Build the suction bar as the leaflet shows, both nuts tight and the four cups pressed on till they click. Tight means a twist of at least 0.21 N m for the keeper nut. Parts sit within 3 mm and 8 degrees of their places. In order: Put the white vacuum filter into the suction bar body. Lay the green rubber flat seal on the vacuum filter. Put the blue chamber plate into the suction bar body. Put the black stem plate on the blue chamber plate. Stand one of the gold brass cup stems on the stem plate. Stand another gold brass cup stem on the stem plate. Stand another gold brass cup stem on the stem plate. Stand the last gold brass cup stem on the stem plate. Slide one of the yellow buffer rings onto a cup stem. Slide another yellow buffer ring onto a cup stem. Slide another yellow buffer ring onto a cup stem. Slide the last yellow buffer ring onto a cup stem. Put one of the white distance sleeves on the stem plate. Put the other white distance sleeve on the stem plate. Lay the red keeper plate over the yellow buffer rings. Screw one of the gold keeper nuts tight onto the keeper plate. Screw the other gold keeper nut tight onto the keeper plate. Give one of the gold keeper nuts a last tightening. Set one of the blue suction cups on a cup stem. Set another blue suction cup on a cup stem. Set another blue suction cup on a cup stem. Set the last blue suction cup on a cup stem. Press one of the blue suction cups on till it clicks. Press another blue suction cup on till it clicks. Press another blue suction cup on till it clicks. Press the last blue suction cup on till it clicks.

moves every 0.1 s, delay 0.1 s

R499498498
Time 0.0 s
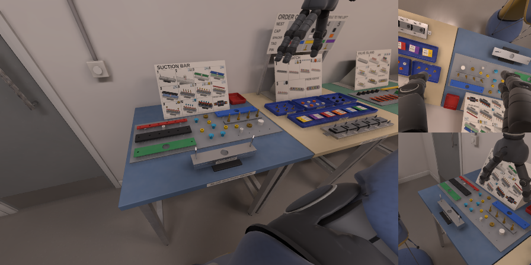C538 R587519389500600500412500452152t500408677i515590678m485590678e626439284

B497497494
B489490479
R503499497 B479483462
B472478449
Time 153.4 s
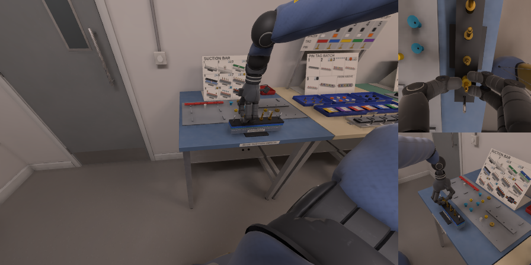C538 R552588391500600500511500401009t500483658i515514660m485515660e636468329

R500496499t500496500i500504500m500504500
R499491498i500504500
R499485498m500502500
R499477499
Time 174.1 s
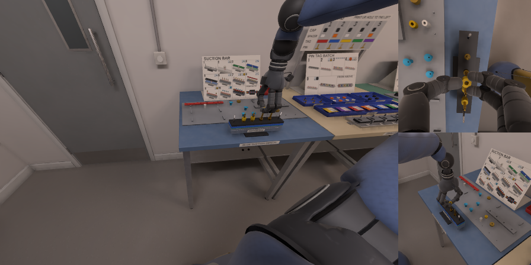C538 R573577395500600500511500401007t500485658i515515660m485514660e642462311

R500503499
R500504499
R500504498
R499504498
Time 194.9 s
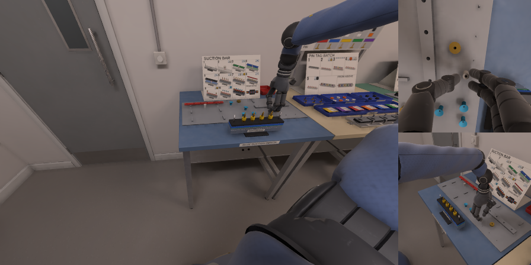C538 R602594430500600500511500401016t500480677i515519679m485519678e639472330

R499512499t500505500i500494500m500494500
R499507499t500505500i500494500m500494500
R499502498t500505500i500494500m500494500
Rt500505500i500494500m500494500
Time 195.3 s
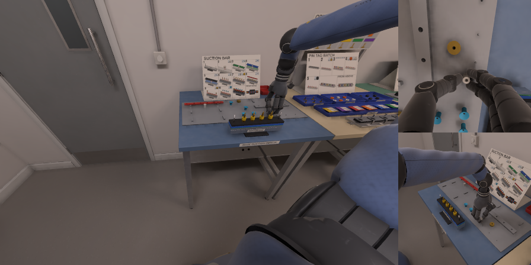C539 R602599430500600500511500401006t500485677i515513679m485513679e640474331

Rt500501499i500498499m500498499
Rt500504498i500497498m500497498
Rt500507497i500495497m500496497
hold
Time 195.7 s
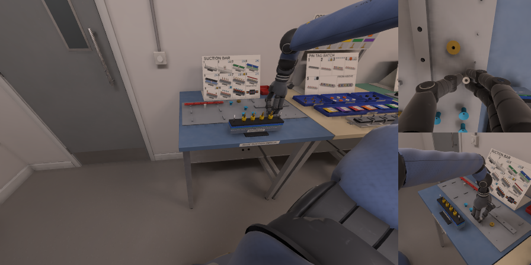C539 R602599430500600500511500401003t500486677i515511678m485511678e640475331

R500498499
Ri500495498
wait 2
R499494498
R499489498
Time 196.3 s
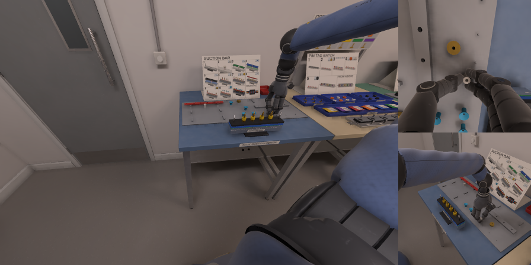C539 R602599430500600500511500401001t500487676i515511678m485511678e640475331

R499484495
R498480489
R496475480
R495471472
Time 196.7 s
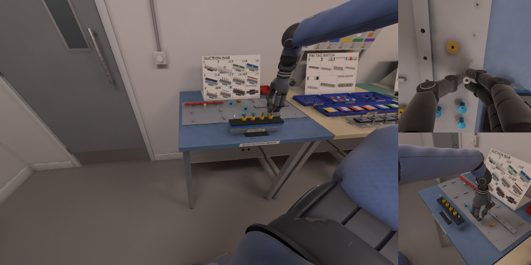C539 R602594428500600500511500401001t500487676i515511678m485511678e640472328

R494469465
R493468462
R493468462
R493471463e503486470
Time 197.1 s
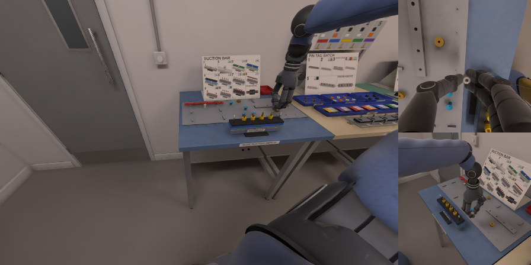C538 R600581414500600501511501401001t500487676i515511678m485511678e643466314

R493478467
R494486472
R496496480
R498502487
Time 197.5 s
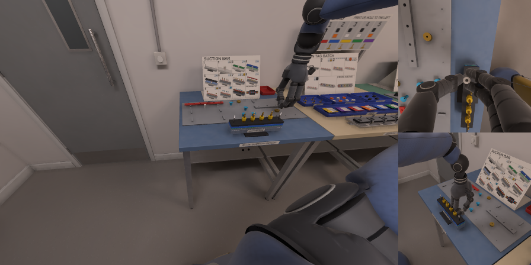C538 R597572401500600501511501401001t500487676i515511678m485511678e645461302

R499503493
R499500497
hold
hold
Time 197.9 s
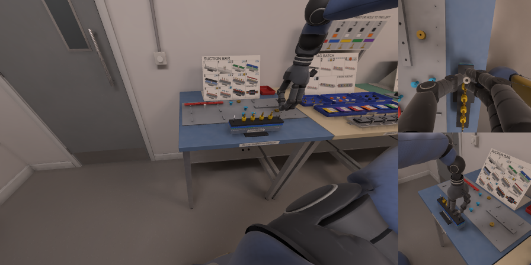C538 R597573397500600500511500401001t500487676i515511678m485511678e646462300

hold
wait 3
R500500498
R500502498
R500503498
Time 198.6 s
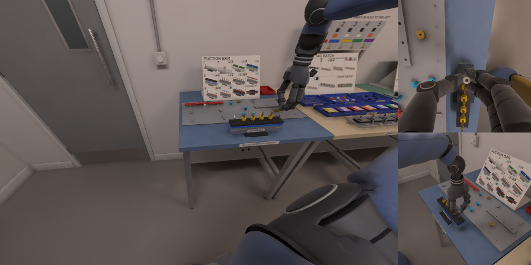C538 R597573397500600500511500401001t500487676i515511678m485511678e646462300

R500504498i500494498m500497500
R499504499
R499504499
R499504499
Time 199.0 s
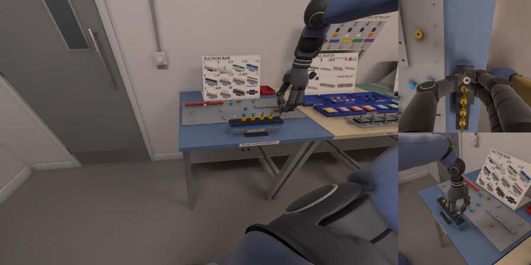C538 R597576397500600500511500401001t500487676i515511678m485511678e647463301

R500504499
R500504498
R500504498m500496498
R500504499
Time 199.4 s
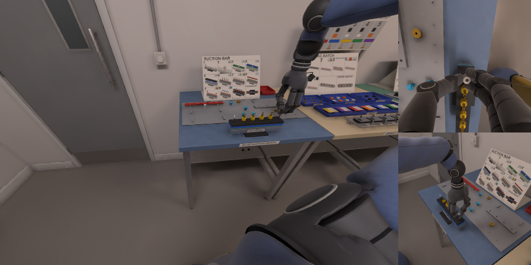C538 R597578397500600500511500401001t500487676i515511678m485511678e648464302

R500504499
R500504498
R500504498
R500504499
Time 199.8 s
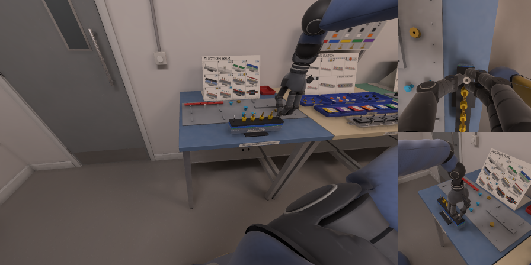C538 R597580397500600500511500401001t500487677i515511678m485510678e649466302

R500504499
R500503499
R500503498
R500504498
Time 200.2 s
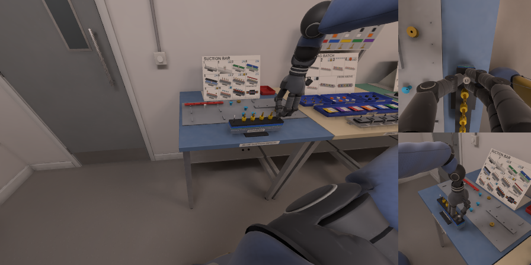C538 R597583397500600500511500401001t500487677i515511678m485510678e649467303

R500504499
R500504499
R500503499
hold
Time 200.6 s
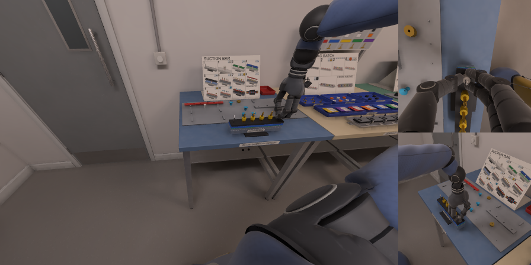C538 R597585397500600500511500401001t500487677i515511678m485510678e650468304

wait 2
Rt500504498i500496498m500497499
Rt500500499i500501499m500502500
Rt500494500i500506500m500507500
Rt500493500i500508500m500508500
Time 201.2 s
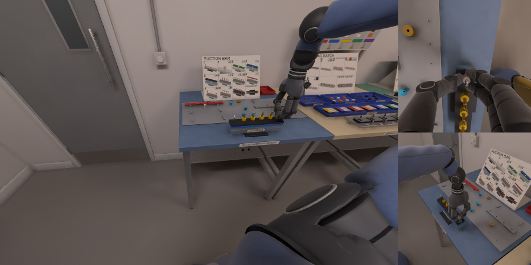C538 R597585397500600500511500401003t500486676i515512678m485512678e650468304

R500497498t500493500i500507500m500508500
R499495498t500497500m500504500
R499489499m500501500
R499483499i500499500
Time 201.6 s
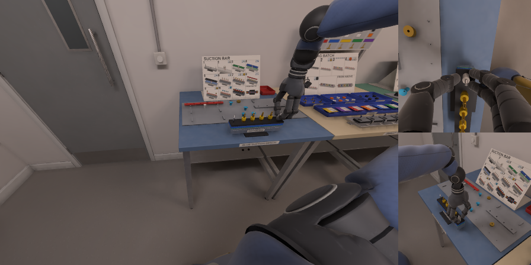C538 R597584397500600500511500401018t500479676i515519678m485519678e650468304

R496475501500498500500t500503499i500497499m500498499
R492471503500497500500t500499500i500501500m500501500
R484475508500494500500t500502500i500499500m500498500
R475483514500490500500t500505498i500497499m500496499
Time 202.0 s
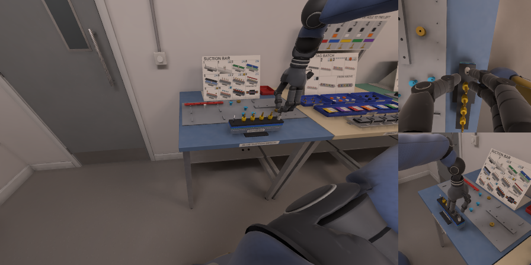C538 R594574398500600500515500401016t500480676i515518678m485519677e646463302

R466493520500487500500t500505498m500496499
R459501524500485500500t500498501i500501501m500501501e474492534
R456506525500484500500t500496502
R455508525501483501500
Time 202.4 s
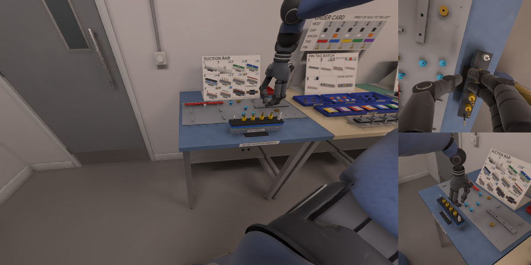C538 R579573408501600500534499406012t500482676i515517678m485517678e636458313

R456509525501483501500i500501500m500501500e481508540
R457509525501484501500e483514542
R457509526501484501500e477509539
R456508526501484501500e475510539
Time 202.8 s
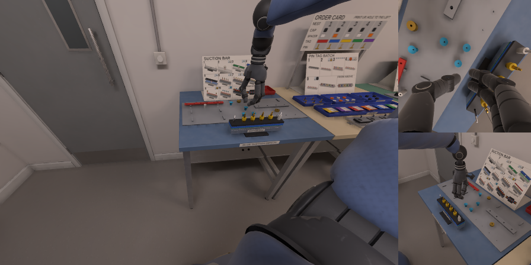C538 R560577419501600500557499418016t500480677i515518678m485518678e624458330

R455508525501484501500e476513539
R456509525501483501500e477518540
R456509525501483501500e474517538
R456509525501483501500e472518537
